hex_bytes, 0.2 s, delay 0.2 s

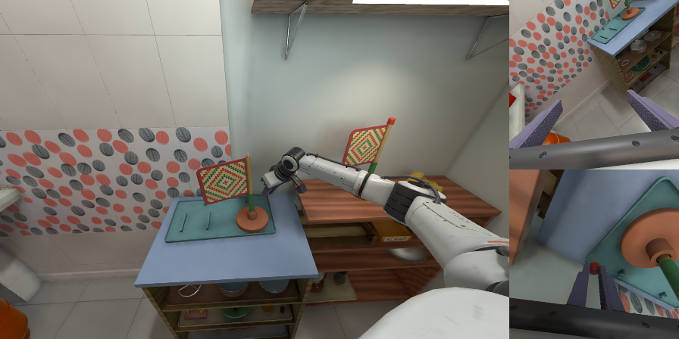R 54 510 613, -27 87 42, -84 0 -54, 18. L -563 330 -107, 12 57 81, 87 33 -37, 128. Head -32 33. Camera 1231, 0 54 84, 100 0 0

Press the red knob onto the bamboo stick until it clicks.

71E8505708097E77F4FFF800800800800800800000800800
